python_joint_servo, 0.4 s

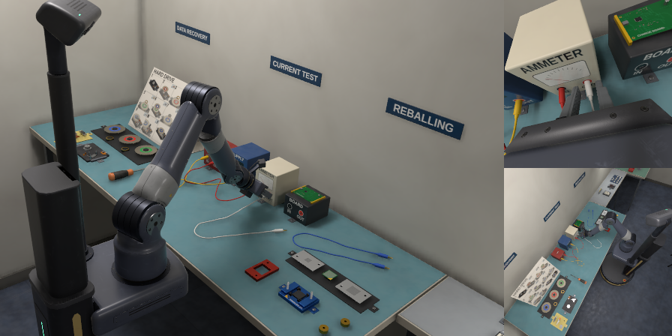R joints -16 50 95 -142 18 -27, 641 126 56, 77 3 -64, 3 -100 0, 31. Torso joints 529. Base. Camera -516 -1078 1018, 59 66 -46, 76 -64 6
arm.servo_j([-0.284, 0.866, 1.666, -2.483, 0.315, -0.469])
arm.gripper.move(0.031)
torso.move(0.529)
base.move(0.000, 0.000, 0.000)

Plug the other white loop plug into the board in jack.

arm.servo_j([-0.295, 0.706, 1.864, -2.300, 0.395, -0.542])
arm.gripper.move(0.034)
